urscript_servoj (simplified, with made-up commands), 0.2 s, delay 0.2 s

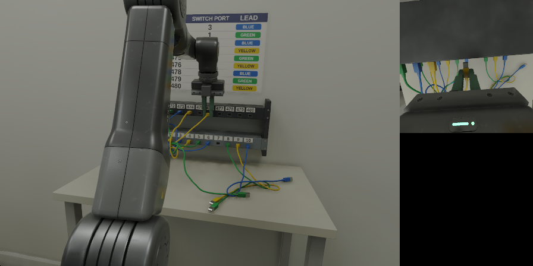R joints -24 32 57 -1 77 5, 636 185 1018, 21 8 -97, 34 -94 0, 12. Torso joints 312. Base. Camera -145 -244 1144, 84 50 -22, 51 -86 3
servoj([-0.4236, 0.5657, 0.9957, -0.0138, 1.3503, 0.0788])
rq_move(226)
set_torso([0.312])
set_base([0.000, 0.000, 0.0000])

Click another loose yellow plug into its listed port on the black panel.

servoj([-0.4241, 0.5756, 0.9743, -0.0151, 1.3753, 0.0794])
rq_move(254)
